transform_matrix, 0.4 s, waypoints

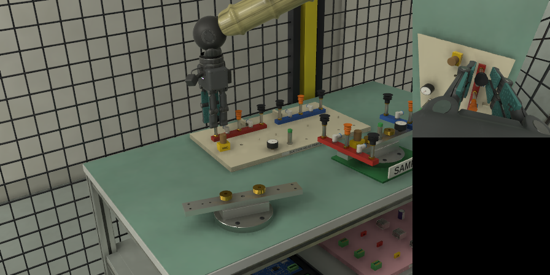R 982 -81 81, 0 1 -100, 84 -54 0, 33. Base. Camera 298 936 570, 53 -75 -41, -83 -55 -7
matrix: 0.537 0.844 0.003 0.982 0.844 -0.537 0.006 -0.081 0.007 0.000 -1.000 0.081; gripper: 0.033
base: 0.000 0.000 0.000

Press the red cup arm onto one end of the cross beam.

matrix: 0.537 0.844 0.004 0.982 0.844 -0.537 0.006 -0.083 0.007 0.000 -1.000 0.093
